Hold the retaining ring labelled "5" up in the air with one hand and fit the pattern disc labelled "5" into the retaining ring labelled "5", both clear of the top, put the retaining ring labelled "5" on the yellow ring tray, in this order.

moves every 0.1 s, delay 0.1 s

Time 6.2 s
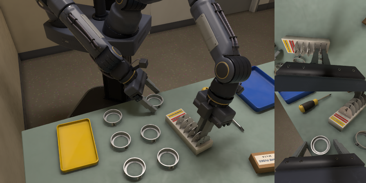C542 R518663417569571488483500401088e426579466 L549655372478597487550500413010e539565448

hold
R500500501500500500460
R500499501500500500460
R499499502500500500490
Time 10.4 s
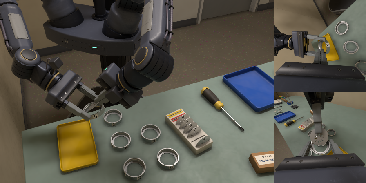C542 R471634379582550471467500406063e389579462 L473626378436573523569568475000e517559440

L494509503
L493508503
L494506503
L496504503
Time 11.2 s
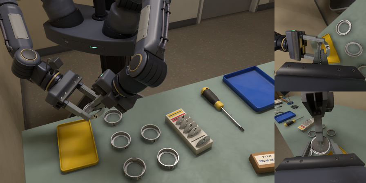C542 R471634379582550471467500406063e389579462 L470631379436573522569568476012e517559440

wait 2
L501498501
L503495500
L505492499
L507490499
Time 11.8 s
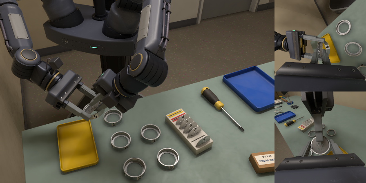C542 R471634379582550471467500406063e389579462 L471630379436573522569568476012e517559440

L510487498
L513483497
L516479496
L517476496
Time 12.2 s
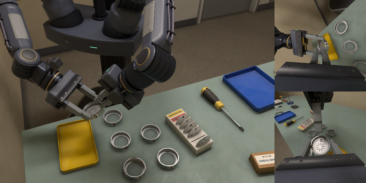C542 R471634379582550471467500406063e389579462 L476624377436573522569568476012e518559440

L514479496
L509485498500501500528
L505492500
L501497501
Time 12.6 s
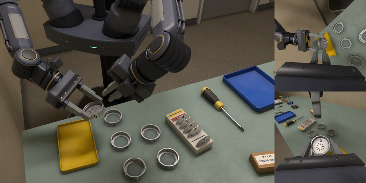C542 R471634379582550471467500406063e389579462 L481616375436573522569568475012e519560440

hold
hold
hold
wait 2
R494502498501503502500
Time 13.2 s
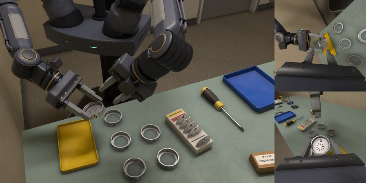C542 R471634379582550471467500406063e389579462 L482616375436573523569568475040e519560440

R488505494503505505500
R482508491504508508500
R478512488504510509500
R476517487504511510500
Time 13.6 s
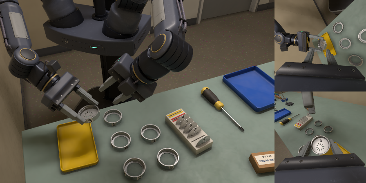C542 R465638375574558467458501409063e392576463 L482616375436573523569568475040e519560440

R476522487504511510500
R481528490504509508500
R486531494503506505500
R492526497501504503500
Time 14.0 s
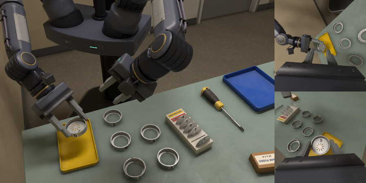C542 R456649370561569461446501416063e397579462 L482616375436573523569568475040e519560440

R494518499500503502500
R497509500
hold
hold
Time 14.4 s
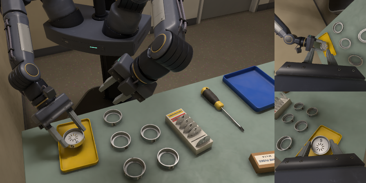C542 R454656369558571460443500418063e397582461 L482616375436573523569568475040e519560440

hold
hold
hold
R500498502
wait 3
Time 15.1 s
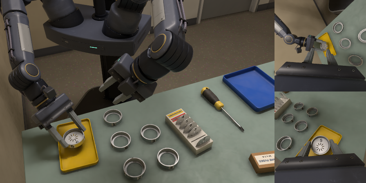C542 R454656369558571460443500418063e397582461 L482616375436573523569568475040e519560440

R499502502
R499506502
R500510502
R500511501
R499509501
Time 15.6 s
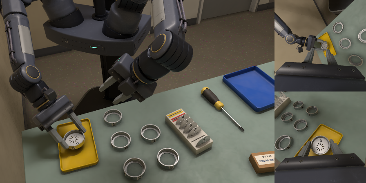C542 R454659369558571460443500418063e398584460 L482616375436573523569568475040e519560440

R499506501500500500500
R499504502
R500502502500500500515
hold
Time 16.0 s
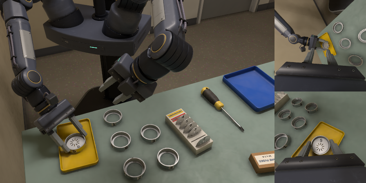C542 R454662369558571460443500418063e398586460 L482616375436573523569568475040e519560440

hold
R499500501
hold
hold
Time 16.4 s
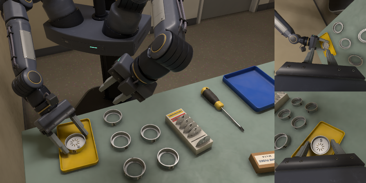C542 R454662369558571460443500418078e398586460 L482616375436573523569568475040e519560440

hold
hold
R498494503
R497489504
R495483505
